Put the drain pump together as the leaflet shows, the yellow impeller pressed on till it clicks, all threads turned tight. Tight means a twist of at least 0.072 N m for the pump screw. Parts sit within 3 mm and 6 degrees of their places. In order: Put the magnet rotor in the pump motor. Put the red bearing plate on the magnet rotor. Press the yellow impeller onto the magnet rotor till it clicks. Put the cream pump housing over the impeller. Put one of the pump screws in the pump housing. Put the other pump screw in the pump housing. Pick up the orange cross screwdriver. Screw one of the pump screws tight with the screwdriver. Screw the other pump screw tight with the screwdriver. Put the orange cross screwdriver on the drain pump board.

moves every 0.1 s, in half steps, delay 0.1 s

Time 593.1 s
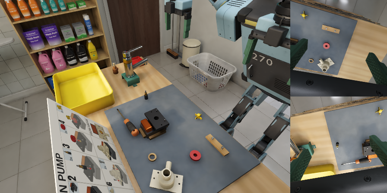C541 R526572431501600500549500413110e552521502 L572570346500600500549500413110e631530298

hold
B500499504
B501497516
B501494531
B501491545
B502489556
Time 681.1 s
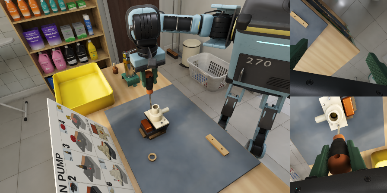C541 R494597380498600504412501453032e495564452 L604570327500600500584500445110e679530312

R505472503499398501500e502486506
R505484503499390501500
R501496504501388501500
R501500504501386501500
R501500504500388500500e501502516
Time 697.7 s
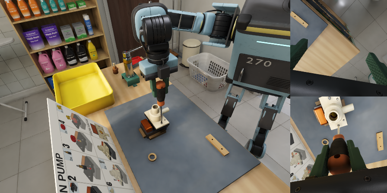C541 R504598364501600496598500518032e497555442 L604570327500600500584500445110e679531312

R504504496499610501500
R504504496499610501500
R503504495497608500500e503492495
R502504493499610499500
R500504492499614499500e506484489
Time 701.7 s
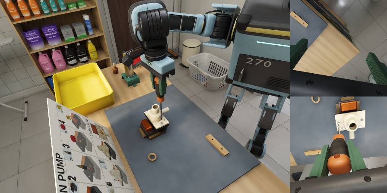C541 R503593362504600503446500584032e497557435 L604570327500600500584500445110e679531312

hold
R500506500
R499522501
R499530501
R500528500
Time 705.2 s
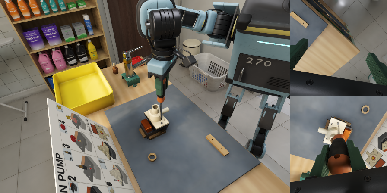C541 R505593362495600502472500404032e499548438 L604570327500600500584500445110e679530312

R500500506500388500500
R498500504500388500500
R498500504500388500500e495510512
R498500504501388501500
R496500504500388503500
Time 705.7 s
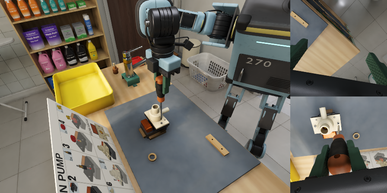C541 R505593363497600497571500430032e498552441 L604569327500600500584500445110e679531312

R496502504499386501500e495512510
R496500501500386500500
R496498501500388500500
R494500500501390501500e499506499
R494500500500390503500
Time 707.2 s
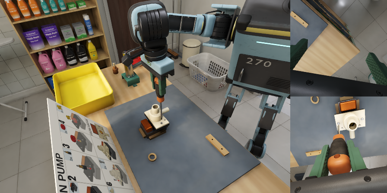C541 R502593362504600503447500585032e497558435 L604570327500600500584500445110e679531312

hold
R500516500
R500530500
R499530501
R499520501500508500500
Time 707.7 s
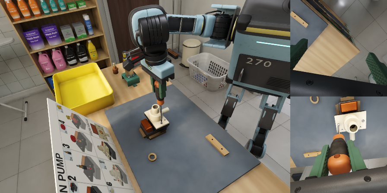C541 R502598362504600502448500585032e496561436 L604570327500600500584500445110e679531312

R500510503500548500500e499496511
R500506503500592500500e499490514
R500506506500612500500
R501506504499616499500
R501506504500614497500
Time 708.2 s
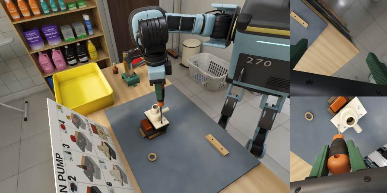C541 R502599363504600498523500597032e496560440 L604570327500600500584500445110e679530312

R501506501500612497500e499496514
R503506500500612500500
R504504502500610500500e501490510
R503504500499612499500
R503506500499610499500
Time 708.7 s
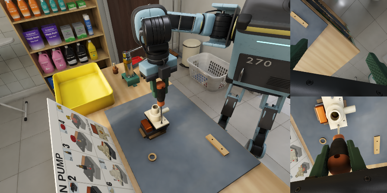C541 R503599364501600496596500528032e496558442 L604570327500600500584500445110e679530312

R503504497500610500500e501494501
R504504496500610500500
R503506495500612500500e503490495
R502504496499612501500
R502504496499612501500e505486493
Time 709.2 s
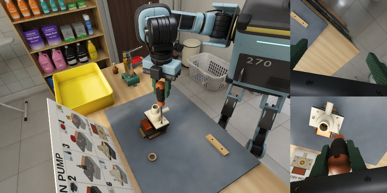C541 R505599363497600497572500431032e497556441 L604569327500600500584500445110e679530312

R500506494500614500500
R499506493500616500500
R498506494500616500500e505488488
R498506494500616500500
R496506496500618500500
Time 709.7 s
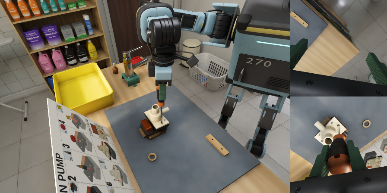C541 R505599362496600502472501404032e498552438 L604569327500600500584500445110e679530312

R496506496501616501500e505490490
R495506497500614500500
R496500498500584500500
R499490499500530500500
R500478500501470501500
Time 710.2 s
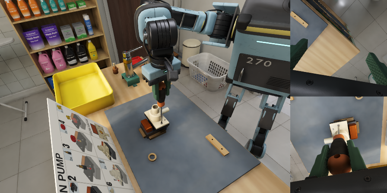C541 R504598361499600504412501453032e499551436 L604570327500600500584500445110e679530312

R503468503500420503500e504486502
R504474504499396501500e501492507
R504486504500388500500e497506508
R501498504500386500500e495510507
R500500506501388501500
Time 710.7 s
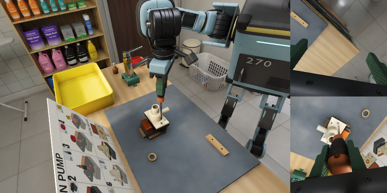C541 R505593362495600501485500401032e499550438 L604570327500600500584500445110e679531312

R500498506501388501500
R500500506500386500500e495510510
R498500504500388500500
R496500504500388500500
R494502502500386500500e495514507
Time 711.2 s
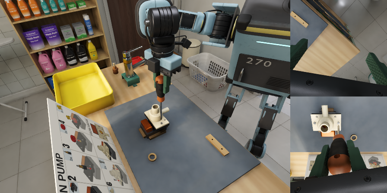C541 R504593364497600497580500440032e497554441 L604570327500600500584500445110e679531312

R496500501499386501500
R496500501500388503500e497510503
R496500501500390503500
R496500498500392500500e500502497
R496500498500390500500
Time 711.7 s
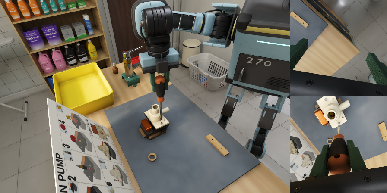C541 R503593364502600496591500540032e496557441 L604570327500600500584500445110e679530312

R496498496499388501500
R497500497500386503500
R497500497500386503500e501506486
R499500496500388500500
R500500494500388500500e502502485
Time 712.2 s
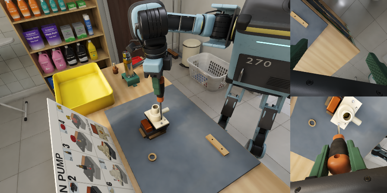C541 R502593363505600499508500600032e496559438 L604570327500600500584500445110e679531312

R500500494499386501500
R500500497499408501500
R501500499500454500500
R500498500500488500500
hold
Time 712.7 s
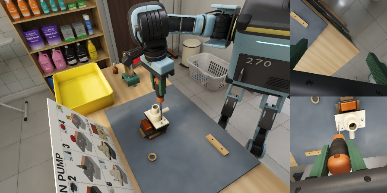C541 R502593362504600502447501585032e497560435 L604570327500600500584500445110e679530312

R500500500
R500508500500500500500
R500522500e498504504
R500530500e498504504
R500526500
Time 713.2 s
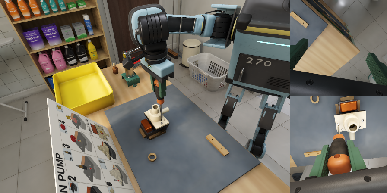C541 R502597362504600502447501585032e496561436 L604570327500600500584500445110e679530312

R499518501500522500500
R497506503500568500500
R498506504500602500500
R498506504500614500500e499496517
R500506503500614500500
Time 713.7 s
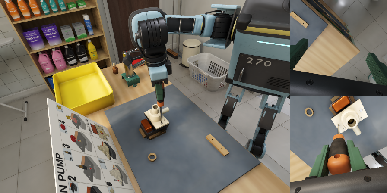C541 R502599363505600499510500599032e496561439 L604570327500600500584500445110e679530312

R501506504500614500500
R503506503500612500500e501496516
R501506501500610500500
R503506500500610500500
R503506500500610500500e501490507
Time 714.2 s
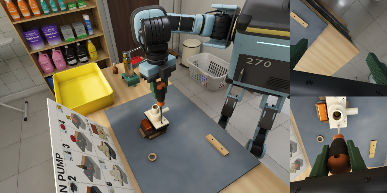C541 R503599364502600496592500540032e496560441 L604569327500600500584500445110e679531312

R503506500500610500500
R501506499500610500500
R503506497500610500500e501494499
R502506496500612500500
R502506496500612500500e503490495
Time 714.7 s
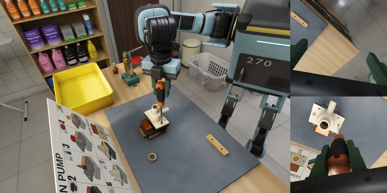C541 R505599364498600497581500441032e496557441 L604570327500600500584500445110e679530312

R500506494500614500500
R500506494500616500500e505488488
R499506493500614500500
R498506494500616500500
R496506496500616500500e503492492
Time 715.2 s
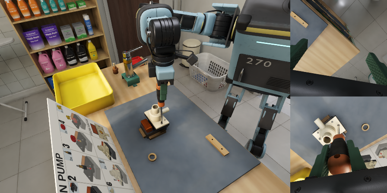C541 R505599362496600501485501401032e497555438 L604570327500600500584500445110e679531312

R496506496501616501500
R496506496501616501500e505490490
R495504497501610501500
R496496498500564500500
R499486501499506501500
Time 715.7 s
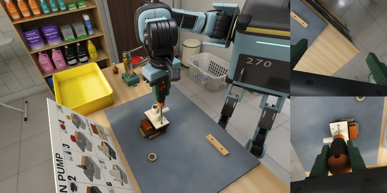C541 R504599361499600505412501453032e498552436 L604570327500600500584500445110e679531312

R501474501499450501500e503488503
R504468502500408503500e503488503
R505478503501390501500e500498506
R502494506501388501500e497506508
R500500506500388500500
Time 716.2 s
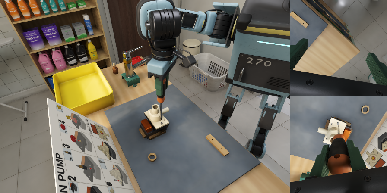C541 R505593362495600502473500404032e498551437 L604570327500600500584500445110e679531312

R500498506500388500500
R500500506500386500500
R498500504500386500500e497506511
R497500503501388501500
R497500503501388501500
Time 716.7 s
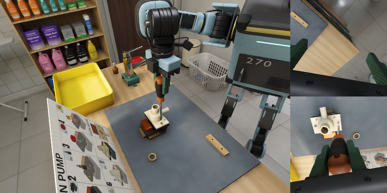C541 R504593363496600497572500430032e497554440 L604569327500600500584500445110e679530312

R496502504500388500500
R494500502500386500500e497510508
R496500501499388501500
R497498500499392501500
R496500498501390501500e500504497
